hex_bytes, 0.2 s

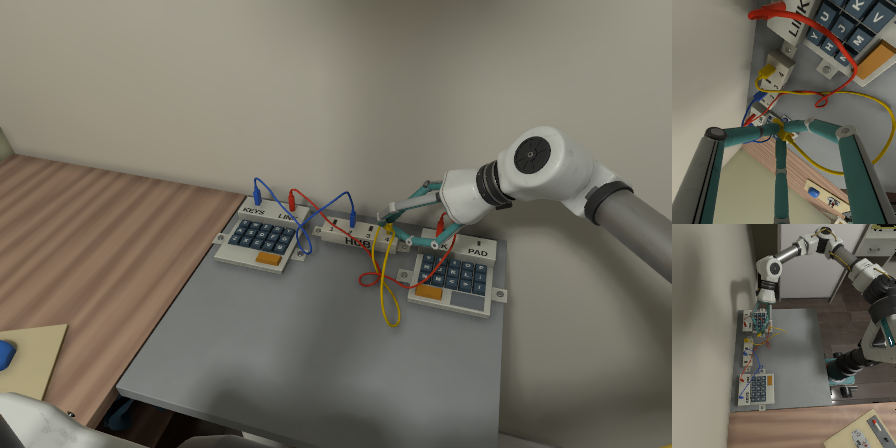R 81 545 606, -61 69 39, -34 22 -92, 12, tips 0 -13 200, 11 0 197, -12 2 198. Base. Camera 673, -1 67 75, 100 2 0

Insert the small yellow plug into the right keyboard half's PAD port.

8A078F70B7C084EB40FFC800800800800800800800800800800800800
